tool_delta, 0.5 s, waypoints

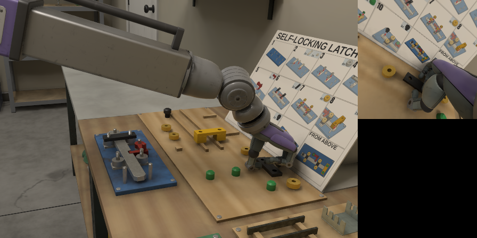R 208 380 707, -2 100 6, 96 0 27, 16, tips 17 23 104, 17 72 105, 7 36 87, -8 31 78, -18 32 70. Base. Camera 376, 1 35 94, 100 -3 0

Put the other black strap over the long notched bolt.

R500499502500500500484t501512499i501490499m500500499r500500499l500500500 B500500500
